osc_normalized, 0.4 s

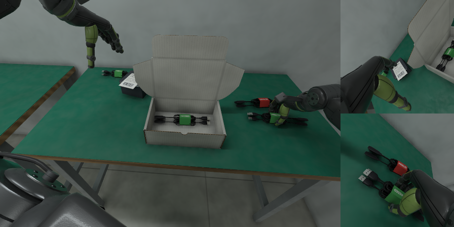R 696 -120 17, 1 0 -100, 93 38 1, 44, tips 16 17 124, 21 76 126, 4 76 125, -13 74 122, -27 74 109. L 407 434 272, 0 0 -100, -100 0 0, 96, tips 15 12 123, 21 -106 124, 4 -106 125, -13 -107 122, -28 -104 102. Base. Head 29 44. Camera 94 41 482, 63 34 -70, 48 -88 0

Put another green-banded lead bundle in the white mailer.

[0.000, 0.002, 0.021, 0.000, 0.000, 0.000, 0.41, 0.002, 0.010, -0.001, 0.002, -0.028, -0.007, 0.005, -0.024, -0.003, 0.000, 0.000, 0.000, 0.000, -0.016, -0.002, 0.000, 0.000, 0.000, 0.000, 0.000, 0.000, -1.00, 0.000, 0.000, 0.000, 0.000, 0.000, 0.000, 0.000, 0.000, 0.000, 0.000, 0.000, 0.000, 0.000, 0.000, 0.000, 0.000, 0.000, 0.000, 0.000, 0.000]
